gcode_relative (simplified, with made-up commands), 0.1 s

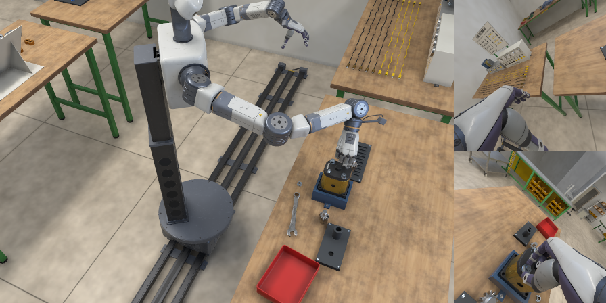R 615 -481 181, 0 0 -100, -44 -90 0, 5, tips 15 32 124, 15 61 126, 6 44 74, -10 40 66, -21 39 59. L 590 205 298, 0 0 -100, -100 0 0, 96, tips 15 12 123, 21 -106 124, 4 -106 125, -13 -107 122, -28 -104 102. Base. Camera 10 -1438 1372, 9 68 -73, 99 -17 -3

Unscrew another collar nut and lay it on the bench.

T1 G91 G1 X-0.4 Y-0.3 Z-0.2 A0.0 B0.2 C7.1 S0.0
T1 M100 (thumb) 0.3 2.9 -0.3
T1 M100 (index) 0.2 -1.9 -0.4
